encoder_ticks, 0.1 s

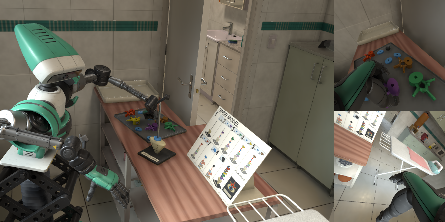R joints 55 133 -49 126 115 -40 2, 370 -456 227, 0 0 -100, 100 0 0, 96, tips 15 -12 123, 21 106 124, 4 106 125, -13 107 122, -28 104 102. L joints 94 65 -100 95 50 -97 155, 527 474 61, 33 16 -93, 42 -91 -1, 42, tips 15 -7 124, 15 -86 125, 6 -43 74, -9 -40 66, -21 -39 60. Torso joints 208. Base. Camera 495 -1348 958, 5 91 -41, 100 -2 7
2669,3559,1487,3486,3355,1598,2069,96,15,-12,123,21,106,124,4,106,125,-13,107,122,-28,104,102,3112,2793,914,3126,2611,943,3806,42,15,-7,124,15,-86,125,6,-43,74,-9,-40,66,-21,-39,60,208,0,0,2048

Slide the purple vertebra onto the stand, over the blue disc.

2669,3560,1487,3486,3355,1598,2069,96,15,-12,123,21,106,124,4,106,125,-13,107,122,-28,104,102,3109,2793,913,3125,2610,946,3808,43,15,-7,125,15,-86,125,6,-43,74,-10,-40,66,-21,-39,60,208,0,0,2048
